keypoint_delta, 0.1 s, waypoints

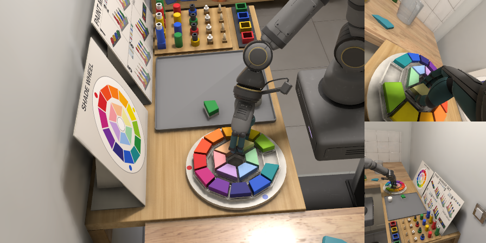R 78 816 658, 0 100 0, -47 0 -88, 24, tips 13 22 104, 18 58 106, 3 58 105. Base. Camera 865, -6 74 67, 100 8 0

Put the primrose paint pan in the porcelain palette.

R499512499494499486508499514t501512497i500491497m500494498 B501500500
